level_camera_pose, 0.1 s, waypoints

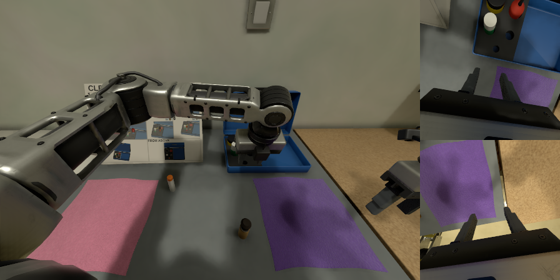R 386 310 162, 0 100 0, 100 0 1, 60. L 121 326 317, 0 96 27, 100 0 1, 45. Base. Head 20 38. Camera 1216, 0 62 79, 100 0 0
R597577291500600500600500501060 L530581329500596527600500501045 B500500500 E500500

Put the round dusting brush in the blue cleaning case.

R597577290 L529582322500597526600500502045
